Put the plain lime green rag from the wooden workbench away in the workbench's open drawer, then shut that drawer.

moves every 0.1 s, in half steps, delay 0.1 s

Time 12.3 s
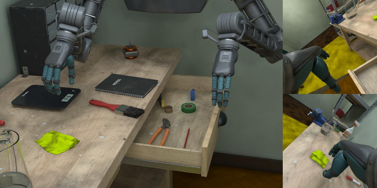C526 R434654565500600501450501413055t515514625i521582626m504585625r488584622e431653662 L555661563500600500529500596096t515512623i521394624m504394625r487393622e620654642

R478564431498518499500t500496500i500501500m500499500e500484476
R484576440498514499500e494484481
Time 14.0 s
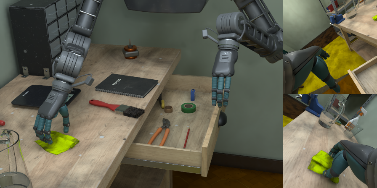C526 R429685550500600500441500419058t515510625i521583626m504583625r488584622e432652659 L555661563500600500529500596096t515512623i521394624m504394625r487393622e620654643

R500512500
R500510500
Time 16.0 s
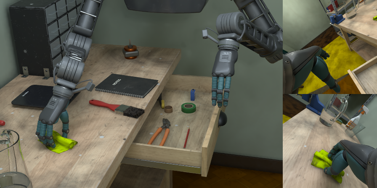C526 R429689550500600500441500419033t515523625i521570626m504570625r488571622e433653659 L555661563500600500529500596096t515512623i521394624m504394625r487393622e620654643

Rt500504500i500494500m500495500r500494500
Rt500502499i500496499m500499500r500494500
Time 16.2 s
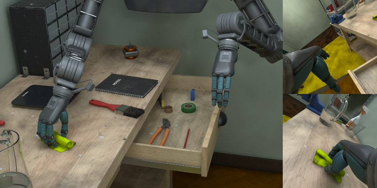C526 R429689550500600500441500419021t515529625i521565626m504565625r488566622e433653659 L555661563500600500529500596096t515512623i521394624m504394625r487393622e620654643

Rt502517494i500487496m500494498r500492500
Rt503529488i499481493m500490496r500494500
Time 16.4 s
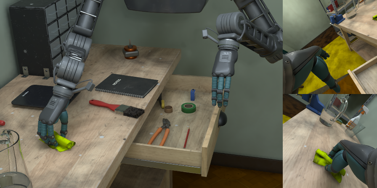C526 R429689550500600500441500419018t515530624i521562625m504564625r488562622e433653659 L555661563500600500529500596096t515512623i521394624m504394625r487393622e620654643

hold
Rt504529484i499482492m501491497r500498500
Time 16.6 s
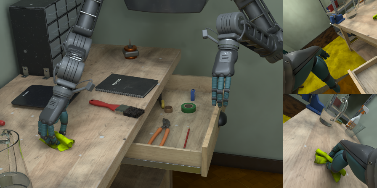C526 R429689550500600500441500419001t516541621i521556623m504557623r488558622e433653659 L555661563500600500529500596096t515512623i521394624m504394625r487393622e620654643

Rt505531482i499479490m501492497r500498500
R500494500t505532482i500478490r500497500
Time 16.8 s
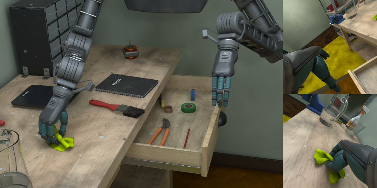C526 R429689550500600500441500419000t515541621i519556624m504555623r488557622e433653659 L555661563500600500529500596096t515512623i521394624m504394625r487393622e620654643

R500484500t505532481i500477489m500491496r500497500
R500464500t505533481i499475489r500497500
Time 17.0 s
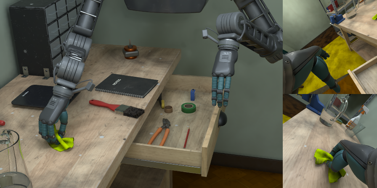C526 R429688550500600500441500419000t516542621i520557624m505555623r487555622e433652659 L555661563500600500529500596096t515512623i521394624m504394625r487393622e620654643

R500446500t505533480i499474488m500490496r500497499
R498432499m501490496
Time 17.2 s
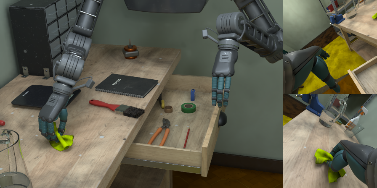C526 R429684550500600500441500419000t516542621i520557625m504554623r487553622e432652658 L555661563500600500529500596096t515512623i521394624m504394625r487393622e620654643

R498426499t505534479i499473487m501490496r500497500
R500438500m501490496
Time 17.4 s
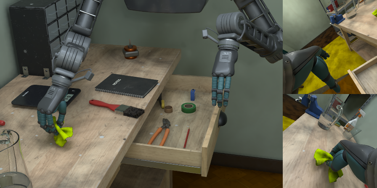C526 R429676550500600500441500419000t516542621i521556625m504553623r487552621e431650657 L555661563500600500529500596096t515512623i521394624m504394625r487393622e620654643

R502456501t505535479i498473487
R502478501m500490495r500499500
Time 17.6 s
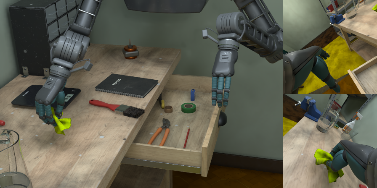C526 R429670550500600500441500419000t516542622i521556625m505553624r487550622e431649655 L555661563500600500529500596096t515512623i521394624m504394625r487393622e620654643

Ri498472486
Rt505536478m500489495r500499500
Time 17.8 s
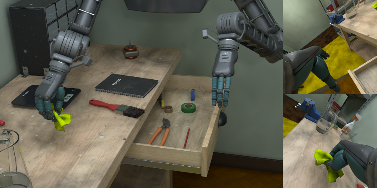C526 R429668550500600500441500419000t516542622i521556626m504553624r487550622e431649655 L555661563500600500529500596096t515512623i521394624m504394625r487393622e620654643

hold
Rt505537478r500499500
Ri497471486m501490495r500499500
